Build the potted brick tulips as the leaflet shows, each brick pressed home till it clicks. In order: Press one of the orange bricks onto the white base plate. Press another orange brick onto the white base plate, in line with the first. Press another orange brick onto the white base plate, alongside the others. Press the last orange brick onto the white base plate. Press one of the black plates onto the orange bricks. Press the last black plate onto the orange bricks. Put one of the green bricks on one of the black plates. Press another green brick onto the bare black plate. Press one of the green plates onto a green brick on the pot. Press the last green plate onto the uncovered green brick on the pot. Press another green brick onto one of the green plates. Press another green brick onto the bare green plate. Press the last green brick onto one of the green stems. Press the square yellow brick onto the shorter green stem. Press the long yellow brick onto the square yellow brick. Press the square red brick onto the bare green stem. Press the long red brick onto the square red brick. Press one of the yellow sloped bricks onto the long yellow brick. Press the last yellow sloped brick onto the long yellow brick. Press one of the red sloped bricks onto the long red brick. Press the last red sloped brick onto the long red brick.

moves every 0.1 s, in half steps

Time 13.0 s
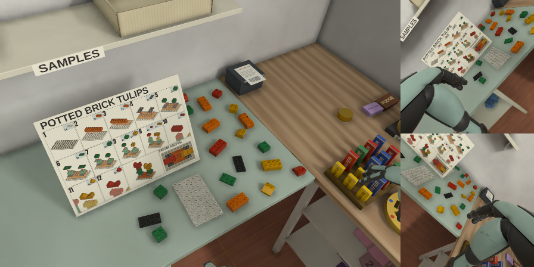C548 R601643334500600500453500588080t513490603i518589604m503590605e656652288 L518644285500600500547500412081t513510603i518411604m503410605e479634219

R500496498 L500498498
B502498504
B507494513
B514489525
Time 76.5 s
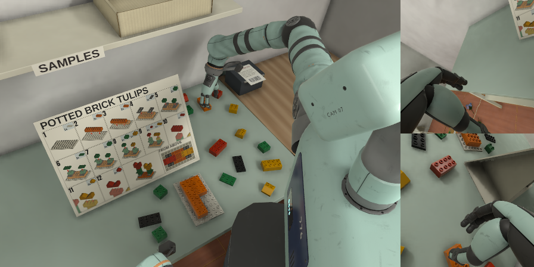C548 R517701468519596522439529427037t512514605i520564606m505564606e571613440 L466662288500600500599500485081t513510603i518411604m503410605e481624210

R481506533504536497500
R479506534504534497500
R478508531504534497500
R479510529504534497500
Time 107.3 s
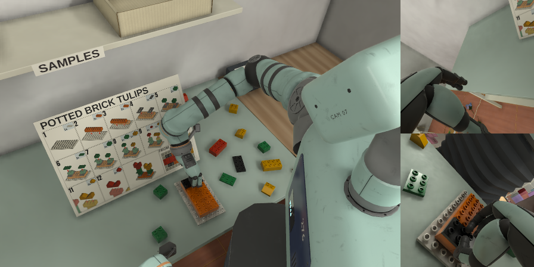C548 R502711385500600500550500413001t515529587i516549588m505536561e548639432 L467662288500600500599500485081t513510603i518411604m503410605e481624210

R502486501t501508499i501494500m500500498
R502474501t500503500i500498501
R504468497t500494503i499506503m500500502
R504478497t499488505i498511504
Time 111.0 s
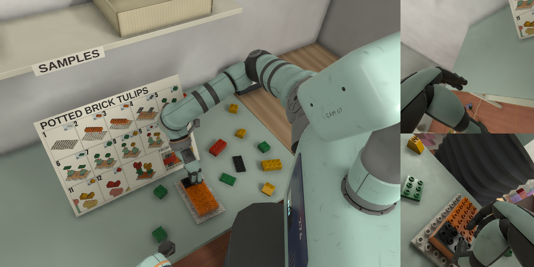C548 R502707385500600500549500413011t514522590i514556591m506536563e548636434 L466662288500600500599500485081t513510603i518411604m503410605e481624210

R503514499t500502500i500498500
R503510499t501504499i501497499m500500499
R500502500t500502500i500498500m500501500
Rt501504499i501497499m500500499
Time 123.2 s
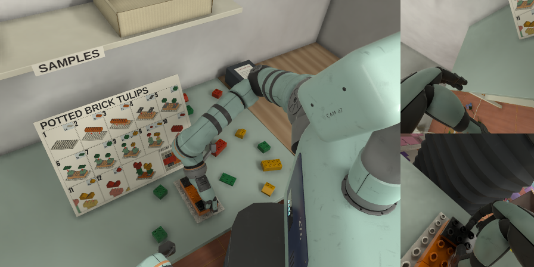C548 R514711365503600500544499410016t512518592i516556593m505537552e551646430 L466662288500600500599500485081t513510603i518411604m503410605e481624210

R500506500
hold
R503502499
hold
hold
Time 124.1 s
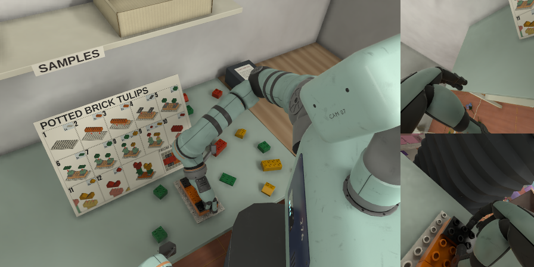C548 R513712365503600500544499410017t512518591i515557592m505537552e551646429 L467662288500600500599500485081t513510603i518411604m503410605e481624210

R503500499t500498500i500501500
R503496499t500497501i500502500
R503484499t500496501i500503500
R501472498500498500500t502503500i499498499m500499510
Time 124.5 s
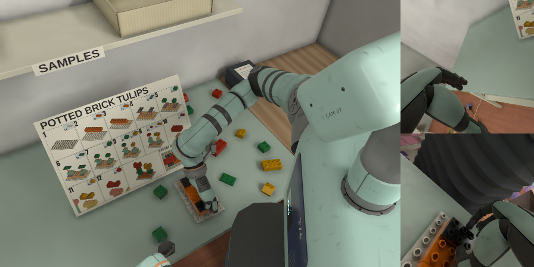C548 R514711365503600500544499410020t512515592i515559593m505537552e551646430 L466662288500600500599500485081t513510603i518411604m503410605e481624210

R502478501500492504500t502506499i499498499
R502492501499486506500i499498499
R502498501498490503500t501505499
hold
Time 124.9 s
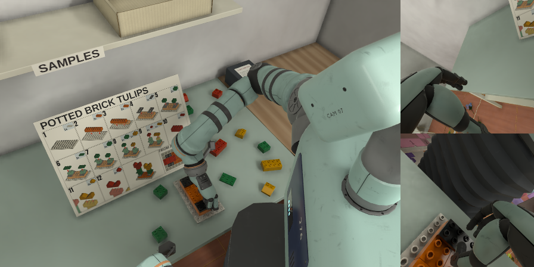C548 R514709366500600500550500413013t514521591i514557592m505536562e551644431 L466662288500600500599500485081t513510603i518411604m503410605e481624210

hold
Rt500502500
hold
Rt500502500
Rt500503500
Rt500501499i500496499
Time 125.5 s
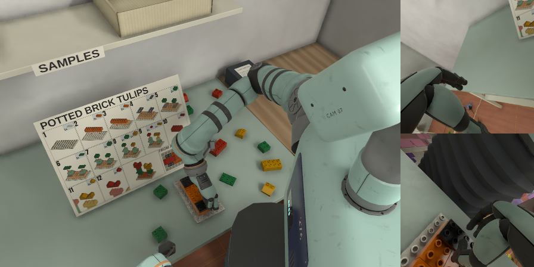C548 R514709366500600500550500413009t514525591i514557592m505536562e551644431 L466662288500600500599500485081t513510603i518411604m503410605e481624210

Rt500499500i500497500
Rt500500499i500497499
Rt501507497i501493497m500500498
Rt500501500i500499500m500500501
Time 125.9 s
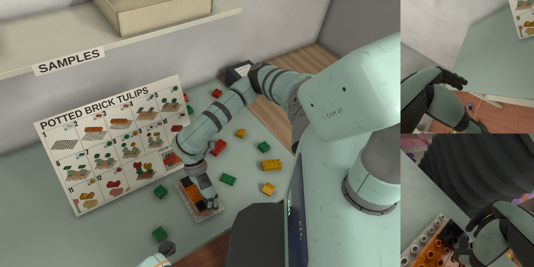C548 R514709366500600500550500413003t515528589i515552590m505536561e551644431 L466662288500600500599500485081t513510603i518411604m503410605e481624210

Rt501504499i501495499m500500499
Rt500497502i500501502m500500501
R501506498t500501500i500497499
R501516498t500498501i500502501
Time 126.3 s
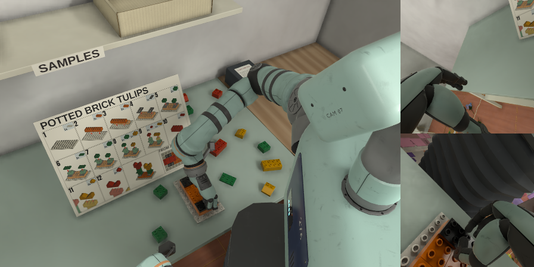C548 R513710365500600500550500413003t515528590i515550591m505536562e551645430 L466662288500600500599500485081t513510603i518411604m503410605e481624210

R503522499
R502526501i499503502
R503522504t500498502i499503503
R503520504
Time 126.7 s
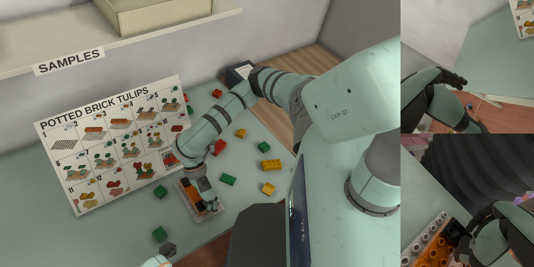C548 R513711365500600500550500413003t515528587i516551588m505536562e551646430 L467662288500600500599500485081t513510603i518411604m503410605e481624210

Rt501503501i500499502m500500499
Rt501507499i501495500m500500497
R503518504t501511497i501492498
R503502504i501492499m500500497
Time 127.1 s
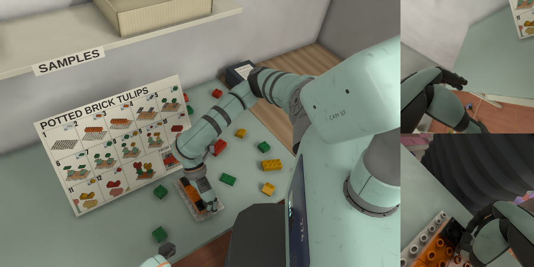C548 R513712365500600500550500413000t516535585i517545586m505536559e551646429 L466663288500600500599500485081t513510603i518411604m503410605e481624210

R503480504t500505500i500496501
R502468501t500499501i500501502
R503468499t499492504i498507503m500500502
R504480497t499488504i498511504m500500504
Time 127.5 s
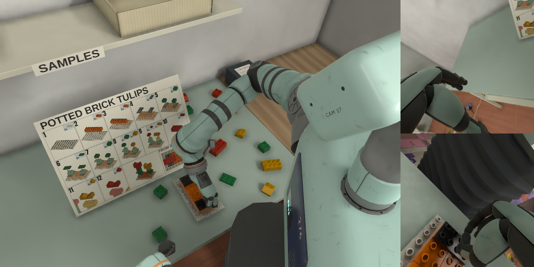C548 R513707366500600500550500413000t515532588i516548589m505536559e550643431 L466662288500600500599500485081t513510603i518411604m503410605e481624210

Rt499488503i498510503
hold
hold
R501488498t500499500
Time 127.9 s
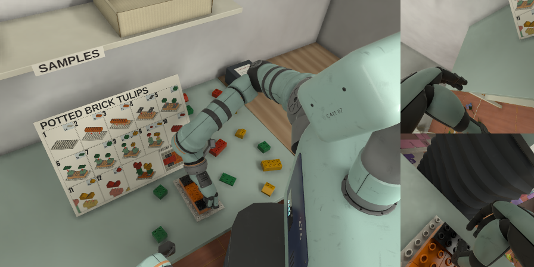C548 R513706366500600500550500413011t514522590i514556591m505536562e550643431 L466662288500600500599500485081t513510603i518411604m503410605e481624210

R503480499
R503484499
hold
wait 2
Rt500499501i500501502m500500501
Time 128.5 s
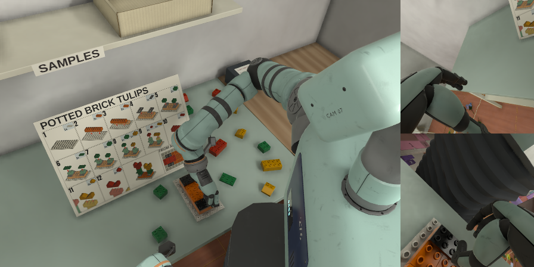C548 R514704366500600500550500413011t514522590i514556591m505536562e550641432 L466662288500600500599500485081t513510603i518411604m503410605e481624210

Rt500494507i500508509m499501510
Rt500483513i502520513m499512529
Rt501475513i502528511m499532540
Rt501473506i504524504m501549532
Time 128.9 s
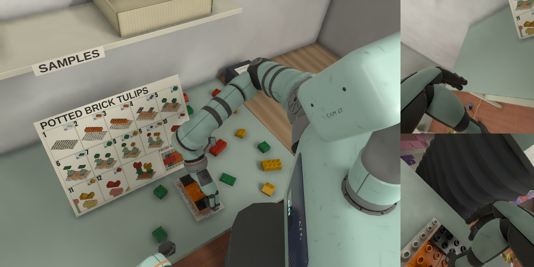C548 R514704366500600500550500413040t514508603i515576605m504545590e550641432 L466662288500600500599500485081t513510603i518411604m503410605e481624210

Rt498482500i503511500m501538516
Ri504504499m501524502
Rm501512499
hold
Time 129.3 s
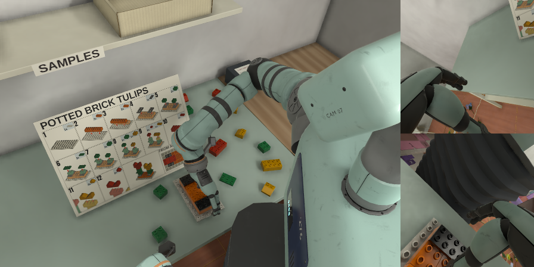C548 R514704366500600500550500413080t513490603i520589604m505587605e550641432 L466662288500600500599500485081t513510603i518411604m503410605e481624210

Rm500504500
R499496497t500508501i500497501m500496500
R487486490500498500500t500513501i500492501m500489500
R472476480500494500500t500516501i500488501m500488500
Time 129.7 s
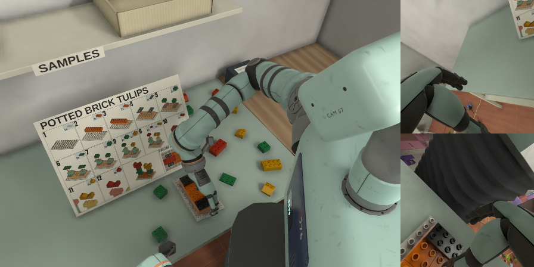C548 R511702364500600499551499414071t513499604i520583606m506582605e548641432 L466662288500600500599500485081t513510603i518411604m503410605e481624210

R454480467500492500500t500514500i500489500m500488500
R437490458502490501500t500507500i500490499m500488500
R427496450502490501500t500505500i500491500m500495500
R422502447500488500500i500495500m500495500
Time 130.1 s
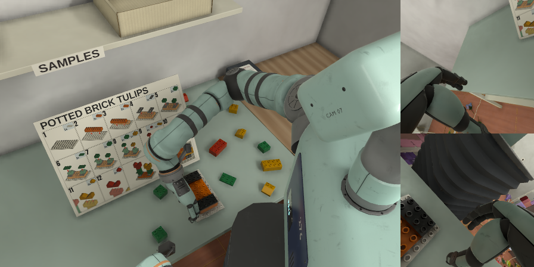C548 R499701356500600500557500418050t513508604i520572605m505571605e533645424 L466662288500600500599500485081t513510603i518411604m503410605e481624210

R424510448500488500500t500505500i500499500m500499500
R431514452501490503500t501513499i500497500m500495499
R445518462501492503500t500502500i500498500m500499500
R462520474499494502500t500497500m500499500
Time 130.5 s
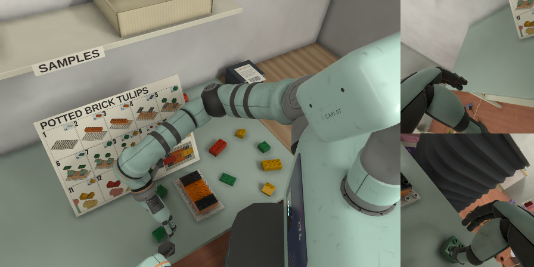C548 R482705345501600500564500423039t513516604i520568605m505568605e518648410 L466662288500600500599500485081t513510603i518411604m503410605e481624210

R482512487
R497502496
hold
hold
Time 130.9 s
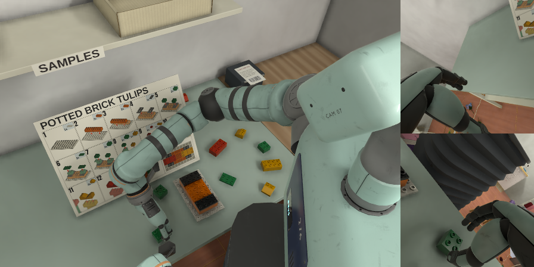C548 R481706344500600500565500424045t513511604i520568605m505568605e516649407 L466662288500600500599500485081t513510603i518411604m503410605e481624210

R502508497502498501500
R504520493502496501500
R503526495500496500500
R503528499t500503500i500497500m500498500
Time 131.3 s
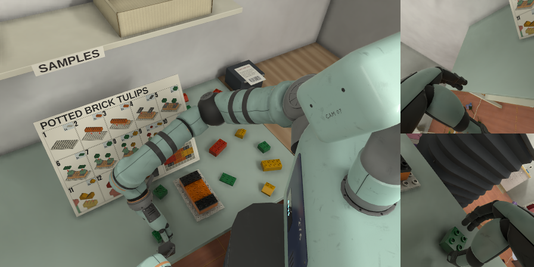C548 R481711343500600500566500425045t513511604i520568605m505568605e516651405 L466662288500600500599500485081t513510603i518411604m503410605e481624210

R502522501t500505500i500495500m500495500
R503512499i500495500
R503504499t500504500i500495500m500495500
Rt500504500i500495500m500496500
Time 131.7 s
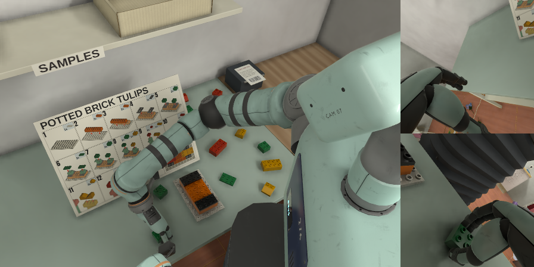C548 R481714343500600500566500425034t513515604i520562605m505563605e516653404 L466662288500600500599500485081t513510603i518411604m503410605e481624210

Ri500495500m500496500
Rt500504500i500495500m500496500
Rt500501500i500497500m500496500
Rt500499500i500500499m500496500
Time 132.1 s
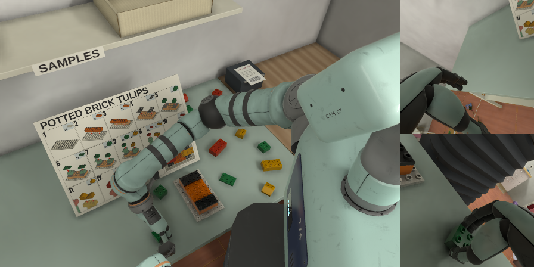C548 R481714343500600500566500425029t513517604i520558606m505559605e516653404 L466662288500600500599500485081t513510603i518411604m503410605e481624210

Rt500505499i500497499m500499499
Rt501516496i499492498m500495498
R502494501t502526492i499487497m499491496
R503478502500502500500t503527491i498486496m499489496
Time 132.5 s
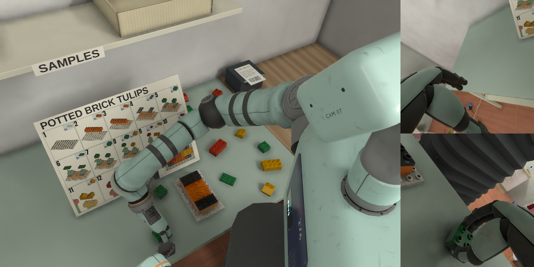C548 R481714343500600500566500425026t512519604i520557605m505558605e516653404 L466662288500600500599500485081t513510603i518411604m503410605e481624210

R510460506500504500500t503526492m499488496
R526454519500506500500i498485496
R541456532500508500500
R556462543500510500500e550484558
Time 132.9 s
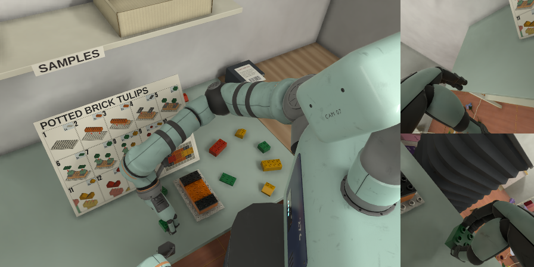C548 R487704348499600501562501422026t512519604i520557605m505558605e520649413 L466662288500600500599500485081t513510603i518411604m503410605e481624210

R567470552501510498500
R573480555501510498500
R574488556501510498500
R571494554501510498500
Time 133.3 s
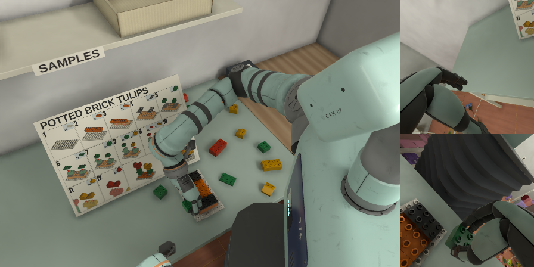C548 R503701361500600501555501417026t512519604i520557605m505558605e536644426 L466662288500600500599500485081t513510603i518411604m503410605e481624210

R564498550501510498500
R553506541501508498500
R539510529498506499500
R522506514
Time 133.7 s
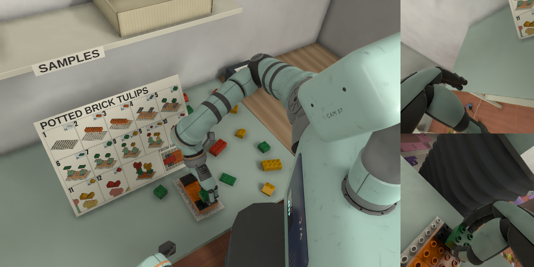C548 R513702369500600501550500414026t512519604i520557605m505558605e550639433 L466662288500600500599500485081t513510603i518411604m503410605e481624210

R507500504501500498500
hold
hold
hold
hold
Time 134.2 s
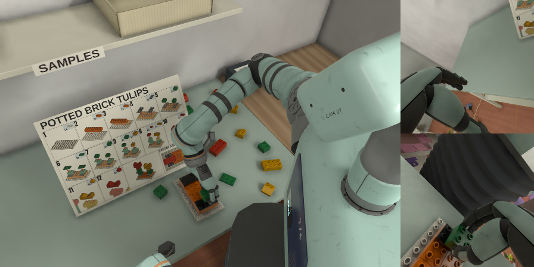C548 R514702369501600501551501414026t512519604i520557605m505558605e551638433 L466662288500600500599500485081t513510603i518411604m503410605e481624210

R501506494501502498500
R501514487
R499512486501500498500
R499508490
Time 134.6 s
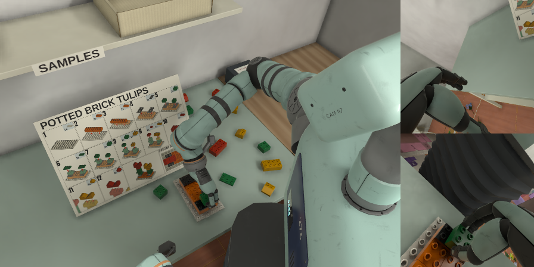C548 R513705367502600502550500413026t512519604i520557605m505558605e549641432 L466662288500600500599500485081t513510603i518411604m503410605e481624210

R501504494
hold
hold
hold
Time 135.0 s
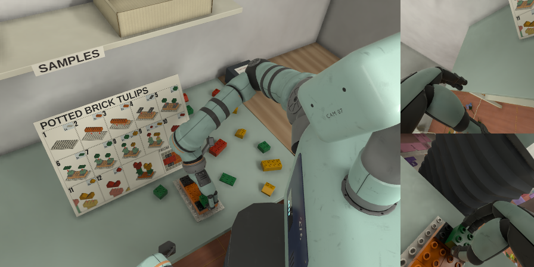C548 R513705367502600502550500413026t512519604i520557605m505557605e549642432 L466662288500600500599500485081t513510603i518411604m503410605e481624210

R503492499
R505488498
R504494497500502500500
R503502499
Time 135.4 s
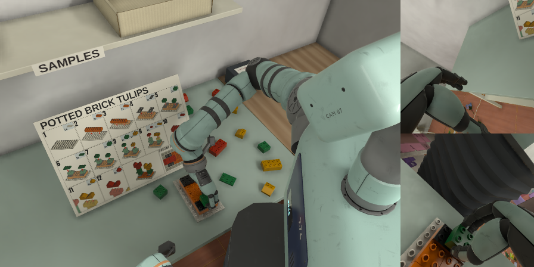C548 R514705366503600502549500413026t512519604i520557605m505558605e549641432 L466662288500600500599500485081t513510603i518411604m503410605e481624210

R502504501
R501504498
hold
hold
R502504501t504530489i498483494m500488495
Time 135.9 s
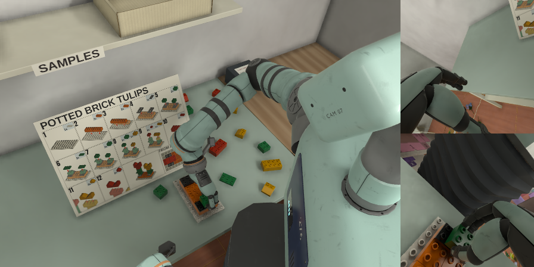C548 R514705366503600502549500413026t512519604i520557605m505557605e549642432 L466662288500600500599500485081t513510603i518411604m503410605e481624210

R502510501t505532487i497482493m500486494
R503516499t505533487
R502520501
R502520501t504534487i499484495
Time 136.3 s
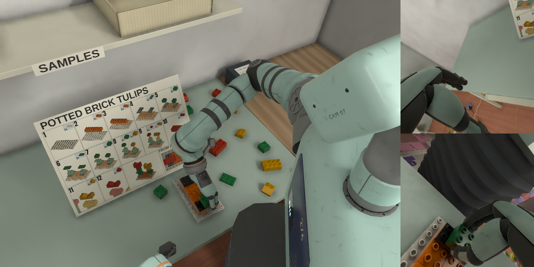C548 R514706366502600501549500413025t512518604i519555604m505556603e549642431 L467662288500600500599500485081t513510603i518411604m503410605e481624210

hold
hold
hold
R501520503
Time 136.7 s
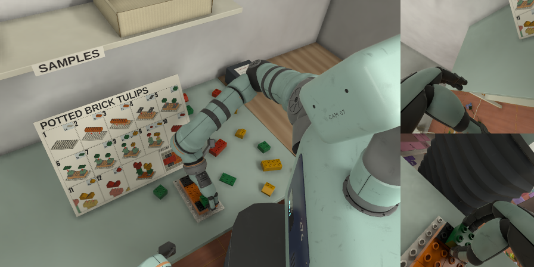C548 R514707366502600502549500413025t513518604i520555605m506556603e549642431 L466662288500600500599500485081t513510603i518411604m503410605e481624210

R501522503
hold
hold
hold
